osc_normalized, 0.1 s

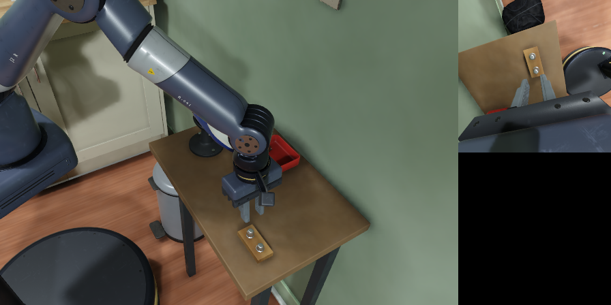R 276 -521 102, 2 -8 -100, -93 36 -5, 26. Camera -147 -753 752, 58 41 -71, 60 -80 3

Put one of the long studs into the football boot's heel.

[-0.003, -0.004, -0.076, 0.028, 0.007, -0.014, 0.53]
